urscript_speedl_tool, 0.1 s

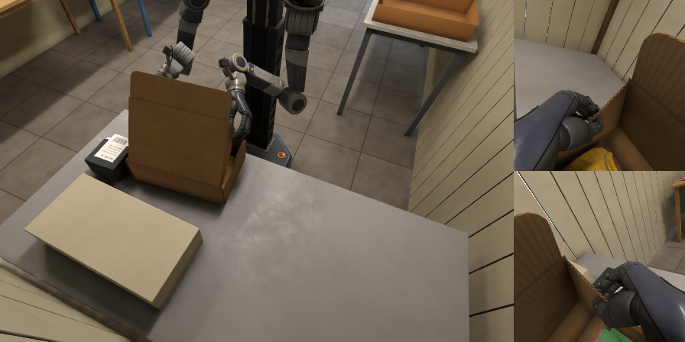R -342 661 712, 5 49 -87, -100 0 -5, 0, tips 16 50 120, 20 66 124, 4 64 124, -12 60 121, -28 82 109. L -73 664 633, -51 50 -70, -81 0 59, 1, tips 17 -63 119, 21 -80 125, 4 -76 125, -13 -74 121, -27 -87 110. Base. Camera 1642, 3 81 59, 100 -4 0

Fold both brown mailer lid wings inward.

speedl(in_tool([-0.029, -0.006, -0.002, -0.08, 0.00, 0.03]), a=5) # right
rq_move(254) # right
set_thumb([0.000, 0.000, 0.000]) # right
set_index([0.000, 0.000, 0.000]) # right
set_middle([0.000, 0.000, 0.000]) # right
set_ring([0.000, 0.000, 0.000]) # right
set_little([0.000, 0.000, 0.000]) # right
speedl(in_tool([-0.026, -0.003, 0.006, -0.11, 0.04, 0.03]), a=5) # left
rq_move(255) # left
set_thumb([0.000, 0.000, 0.000]) # left
set_index([0.000, 0.000, 0.000]) # left
set_middle([0.000, 0.000, 0.000]) # left
set_ring([0.000, 0.000, 0.000]) # left
set_little([0.000, 0.000, 0.000]) # left
set_base([0.000, 0.000, 0.00])
